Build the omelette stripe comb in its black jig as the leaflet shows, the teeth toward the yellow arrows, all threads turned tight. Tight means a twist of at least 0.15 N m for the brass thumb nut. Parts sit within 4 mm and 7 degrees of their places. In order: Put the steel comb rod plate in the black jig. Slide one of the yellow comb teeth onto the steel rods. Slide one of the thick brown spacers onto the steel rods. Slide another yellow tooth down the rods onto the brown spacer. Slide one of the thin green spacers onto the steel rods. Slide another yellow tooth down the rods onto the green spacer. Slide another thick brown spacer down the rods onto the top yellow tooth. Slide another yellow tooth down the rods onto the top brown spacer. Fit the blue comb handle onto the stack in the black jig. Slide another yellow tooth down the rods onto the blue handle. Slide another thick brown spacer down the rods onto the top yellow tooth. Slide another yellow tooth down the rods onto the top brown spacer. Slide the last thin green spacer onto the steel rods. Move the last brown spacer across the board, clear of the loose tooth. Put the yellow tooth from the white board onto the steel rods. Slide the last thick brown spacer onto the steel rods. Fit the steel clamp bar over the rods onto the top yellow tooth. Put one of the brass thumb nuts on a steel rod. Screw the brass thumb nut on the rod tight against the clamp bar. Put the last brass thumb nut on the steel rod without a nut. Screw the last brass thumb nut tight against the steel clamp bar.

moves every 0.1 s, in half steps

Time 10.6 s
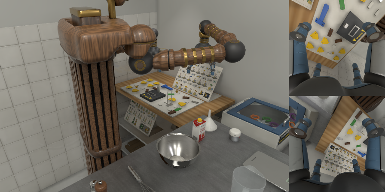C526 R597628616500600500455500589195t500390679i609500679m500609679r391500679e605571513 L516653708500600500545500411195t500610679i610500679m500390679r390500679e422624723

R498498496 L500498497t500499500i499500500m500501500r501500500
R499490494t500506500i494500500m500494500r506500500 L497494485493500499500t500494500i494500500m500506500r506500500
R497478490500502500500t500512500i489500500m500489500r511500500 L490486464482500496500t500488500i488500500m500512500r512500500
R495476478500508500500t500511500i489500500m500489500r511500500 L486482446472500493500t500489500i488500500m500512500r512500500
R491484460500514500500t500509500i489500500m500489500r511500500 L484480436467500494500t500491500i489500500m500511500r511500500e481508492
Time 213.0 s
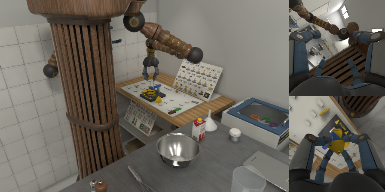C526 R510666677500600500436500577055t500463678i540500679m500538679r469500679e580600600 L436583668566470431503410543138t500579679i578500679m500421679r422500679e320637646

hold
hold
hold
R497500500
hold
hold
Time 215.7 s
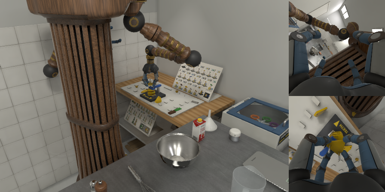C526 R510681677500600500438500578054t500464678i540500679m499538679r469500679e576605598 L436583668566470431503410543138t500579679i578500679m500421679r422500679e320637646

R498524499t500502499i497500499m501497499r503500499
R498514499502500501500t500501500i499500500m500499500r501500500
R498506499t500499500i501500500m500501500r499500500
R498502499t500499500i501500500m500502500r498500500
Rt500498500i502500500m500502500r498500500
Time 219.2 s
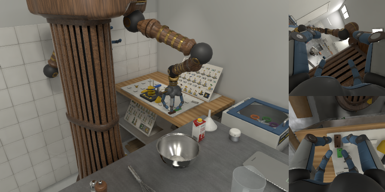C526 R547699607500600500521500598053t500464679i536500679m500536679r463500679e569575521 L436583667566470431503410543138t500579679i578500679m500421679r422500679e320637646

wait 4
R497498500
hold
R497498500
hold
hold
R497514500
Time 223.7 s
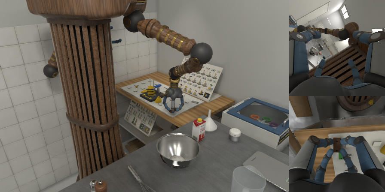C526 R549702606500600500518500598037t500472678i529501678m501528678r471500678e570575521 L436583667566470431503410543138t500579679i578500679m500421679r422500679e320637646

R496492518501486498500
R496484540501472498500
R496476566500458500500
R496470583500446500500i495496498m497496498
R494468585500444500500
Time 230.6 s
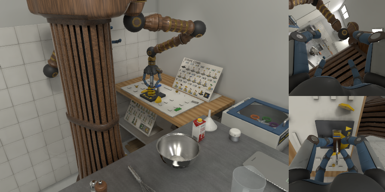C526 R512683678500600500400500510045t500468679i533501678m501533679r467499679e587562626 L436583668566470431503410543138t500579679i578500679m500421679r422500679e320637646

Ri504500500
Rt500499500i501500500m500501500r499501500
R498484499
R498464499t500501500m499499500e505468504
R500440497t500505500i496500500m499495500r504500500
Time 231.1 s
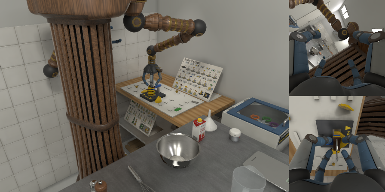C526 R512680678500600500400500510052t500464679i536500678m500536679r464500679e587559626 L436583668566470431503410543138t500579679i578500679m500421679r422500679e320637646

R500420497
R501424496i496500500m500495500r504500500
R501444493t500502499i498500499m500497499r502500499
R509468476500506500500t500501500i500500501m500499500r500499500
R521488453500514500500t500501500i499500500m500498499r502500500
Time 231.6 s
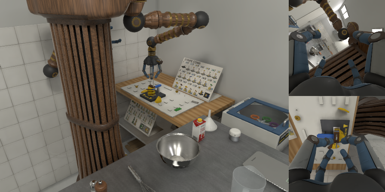C526 R513663676500600500401500511042t500470678i532500678m500531679r468500678e590548622 L436583668566469431503410543138t500579679i578500679m500421679r422500679e320637646

R530508432500518500500t500503499i495500498m500494498r505500498
R533524419500520500500t500499500i499500500m500501500r501500500e519510421
R532546424500520500500i500500501m500501501e515526423
R529568434500518500500t500498501e508544432
R523578445498516499500
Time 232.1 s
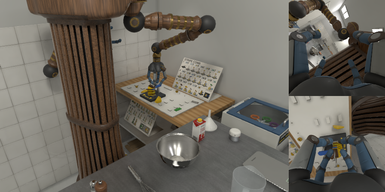C526 R522673657500600500404500529042t500469678i531500679m500530679r469500678e595553601 L436583667566470431503410543138t500579679i578500679m500421679r422500679e320637646

R517576455498512499500
R511562470500508500500
R504542485
R499522494
R500510497
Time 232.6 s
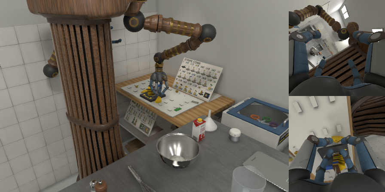C526 R525688650499600500406499535042t500469679i531500679m500530679r469500678e594564594 L436583667566470431503410543138t500579679i578500679m500421679r422500679e320636646

R498504499
hold
hold
R498514499500504500500t500501500i498500500m500499500
R498530499500506497500t500502499i497500499m500497499r501500500
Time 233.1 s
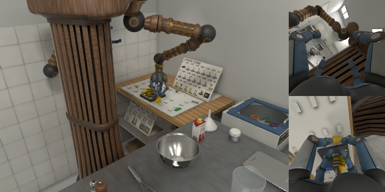C526 R525690650500600500407500536041t500469679i531500679m500530679r469500678e594566594 L436583668566470431503410543138t500579679i578500679m500421679r422500679e320636646

R498536499t500505498i493500497m500493497r506500498
R500536500t500501500i499500499m500499499r499500500
R498532499t500502500i496500499m500496499r503500499
R498524499t500499501i501500501m500501501r499500501
R498514499t500504500i498500501m500498501r502500501
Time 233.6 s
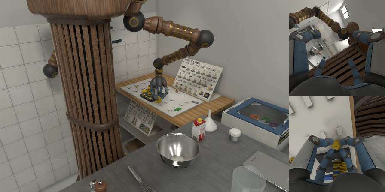C526 R525699650501600500407501538034t500472678i526500678m500526677r472500678e592573595 L436583668566470431503410543138t500579679i578500679m500421679r422500679e320636646

R500506497i498500501m500498501r502500501
R498502499t500504501i497500501m500497501r504500501
Rt500504500i496500500m500496500r504500500
Rt500504500i495500500m500495500r505500500
Rt500505500i495500500m500495500r505500500
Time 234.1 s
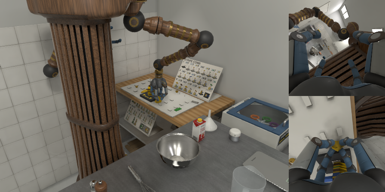C526 R525701650501600500407501538024t500478679i523500679m500522679r476500679e591574595 L436583668566470431503410543138t500579679i578500679m500421679r422500679e320636646

Rt500504500i495500500m500495500r505500500
Rt500504500i495500500m500495500r505500500
Rt500505500i494500500m500495500r506500500
Rt500505500i494500500m500495500r506500500
Rt500505500i499500499m500499499r506500499
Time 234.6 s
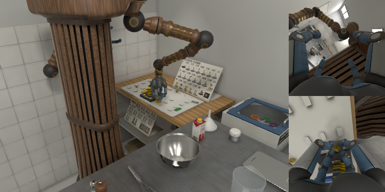C526 R525700650501600500407501538013t500484679i517500680m500516679r482500680e591574595 L436583668566470431503410543138t500579679i578500679m500421679r422500679e320636646

Rt500502499i496500498m501496498r504500498
Rt500504497i492500495m501491495r508500495
Rt500505496i489500494m501489494r509499494
Ri490501495
Ri493503496m501492496r507498496
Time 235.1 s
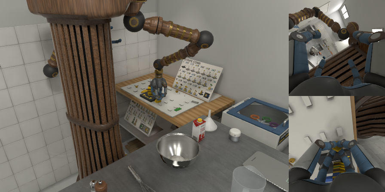C526 R525700650501600500407501538007t500486678i513498678m499513678r485502678e591574595 L436583668566470431503410543138t500579679i578500679m500421679r422500679e320636646

Rr507497497
R498486499
R500468500502500501500
R513464510505498504500i494504497m503493496r507496496
R527472527508496506500
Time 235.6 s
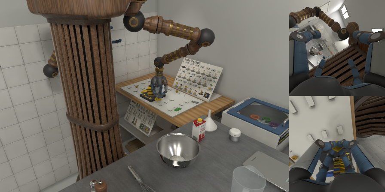C526 R526696651500600501407500537008t500486678i513499678m499514678r485501679e593569593 L436583668566470431503410543138t500579679i578500679m500421679r422500679e320636646

R545484543514494511500
R560490560519492515500
R571492568522490517500e505478458
R572494570525488517500i494505497r507495496e501494457
R572494570526490515500e497510455
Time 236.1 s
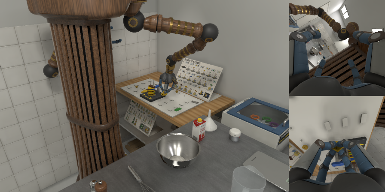C526 R542693668486597517406481527008t500486678i513499678m499514678r485501678e595561585 L436583668566470431503410543138t500579679i578500679m500421679r422500679e320637646

R571494571526490515500e497512465
R563494562523492513500e498506486
R553490552521494509500
R534482537515496507500
R514472521508498503500
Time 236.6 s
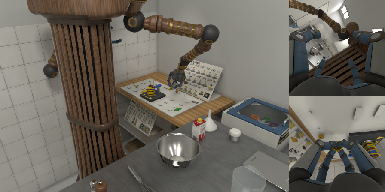C526 R557691684474591533407467516008t500486678i513499678m499514678r485501678e594563580 L436583668566470431503410543138t500579679i578500679m500421679r422500679e320637646

R501480524509498502500
R496500540512496504500
R493516563517494508500
R493526583520494510500e480582525
R493530586521494509500t500505497i494505497m504493496r507494496e472596526
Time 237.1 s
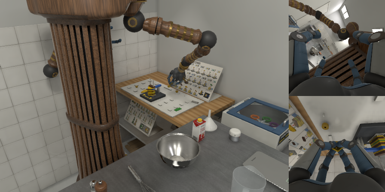C526 R557691699466584543409459507008t500486678i513499678m499514678r485501678e592574583 L436583667566470431503410543138t500579679i578500679m500421679r422500679e320637646

R493530581521494509500e467594522
R492528555515496507500e470574519
R495526526509498502500
R497518508
R499510502
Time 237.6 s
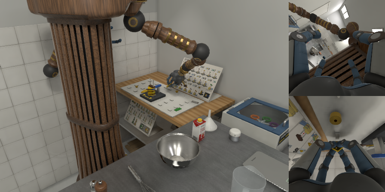C526 R556698713460577550411454498008t500486678i513499678m499513678r485501678e585591587 L436583668566470431503410543138t500579679i578500679m500421679r422500679e320636646

R497504500
hold
hold
R498498499
Rm505493497
R498500499
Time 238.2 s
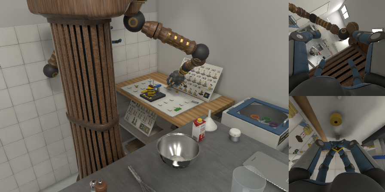C526 R556699713460577550411455499008t500486678i513499678m499514678r485501678e585592587 L436583668566470431503410543138t500579679i578500679m500421679r422500679e320636646

R498504499
R498506499
R498506499i494504497m504494496r506496496
R498504499t500502499i497502499m502497499r503498499
Rt500499500i501500500m500501500r499500500
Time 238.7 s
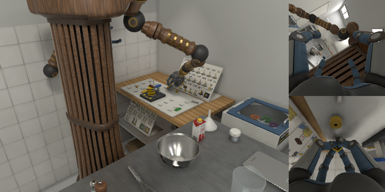C526 R556701713460577550411455498008t500486678i513499678m499514678r485501678e584593588 L436583668566470431503410543138t500579679i578500679m500421679r422500679e320636646

Rm500501500
Rt500498500i502501500m500502500r498499500
Rt500498500i503501500m501503500r498499500
Rt500496500i505501500m501504500r496499500
Rt500489500i512501500m501511500r490499500
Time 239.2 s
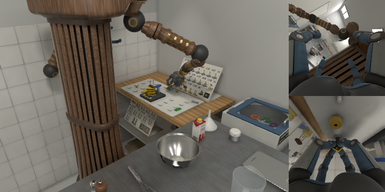C526 R556701713460577550411455499015t500483678i517499678m499517679r482501678e584593588 L436583668566470431503410543138t500579679i578500679m500421679r422500679e320636646

Rt500485500i516501500m501515500r485499500
Rt500482501i518501501m501519501r482500501
Rt500483501i518501501m501519501r482500501
hold
hold
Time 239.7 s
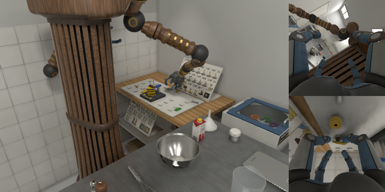C526 R556701713460577550411455499062t500459679i540500679m500540679r460500679e584593588 L436583668566470431503410543138t500579679i578500679m500421679r422500679e320636646

hold
hold
hold
hold
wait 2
R497496500
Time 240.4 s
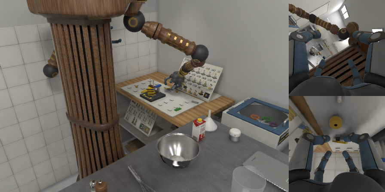C526 R556701713460577550411455499066t500457679i543500679m500543679r457500679e584593588 L436583668566470431503410543138t500579679i578500679m500421679r422500679e320636646

hold
hold
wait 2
Rt500499500i501500500m500501500r499500500
hold
hold
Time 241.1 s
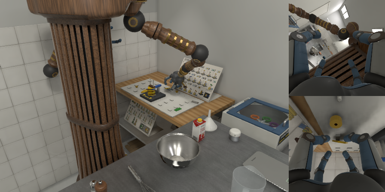C526 R556701713460577550411455499068t500456679i543500679m500544679r457500679e584593588 L436583668566470431503410543138t500579679i578500679m500421679r422500679e320636646

hold
hold
hold
R498492499490506497500t500496500i505500500m500505500r495500500
R497484500478512493500
R496480502472518493500e532408576
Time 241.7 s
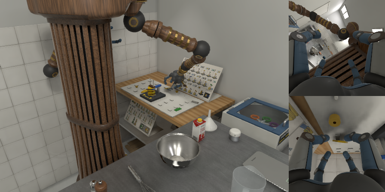C526 R556699713464581546410457506074t500453679i547500679m500547679r453500679e587585593 L436583667566470431503410543138t500579679i578500679m500421679r422500679e320636646

R494482501470526497500e523410584
R494486501467534500500e511426580
R494490501466542501500e500466556
R494494501468548502500e493490541
R496498499470552502500
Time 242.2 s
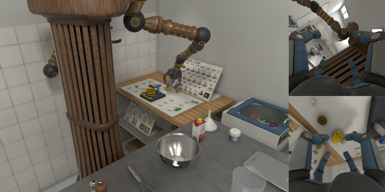C526 R556697713477593529420465549077t500452679i548500679m500549679r452500679e590570610 L436583668565469431503410543138t500579679i578500679m500421679r422500679e320636646

R496500499470556502500
R494502501472558501500
R496500502476558499500e489492547
R496502502478560498500
R497502500478560498500e485498544
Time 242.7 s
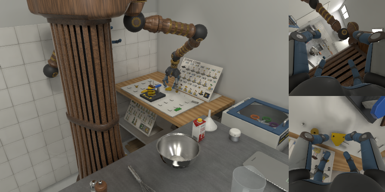C526 R555698713489598515461482590077t500452679i548500679m500549679r452500679e588568621 L436583668566470431503410543138t500579679i578500679m500421679r422500679e320637646

R496502499480560497500
R496502499482558494500
R496504499485556493500e483506538
R494504501488548493500
R496502499492534494500
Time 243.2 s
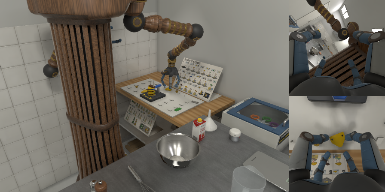C526 R555699713498600502513498599077t500452679i548500679m500549679r452500679e584568631 L436583668566470431503410543138t500579679i578500679m500421679r422500679e320636646

R498500499495520496500
R500500497498510499500
R500500497498506499500
hold
hold
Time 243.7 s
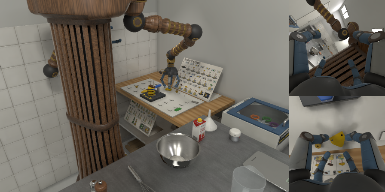C526 R555699713500600500524500597077t500452679i548500679m500549679r452500679e583569632 L436583668566470431503410543138t500579679i578500679m500421679r422500679e320636646

R484504508502490501500i499500500m500499500r501500500
R473510515502482501500
R473516515500482500500e482510529
R480520512500486500500
R489524507
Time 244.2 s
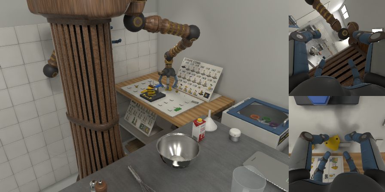C526 R550703716499600500512500599076t500452679i548500679m500548679r452500679e580571637 L436583668566470431503410543138t500579679i578500679m500421679r422500679e320636646

R497524500
R503514502
R506504505
R508500506
R509500505
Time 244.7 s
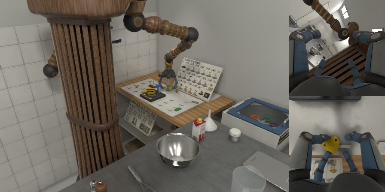C526 R551707718499600500511500599076t500452679i548500679m500548679r452500679e578575638 L436583668566470431503410543138t500579679i578500679m500421679r422500679e319636646

R508498503
R505498504
hold
R500496497
R497490495
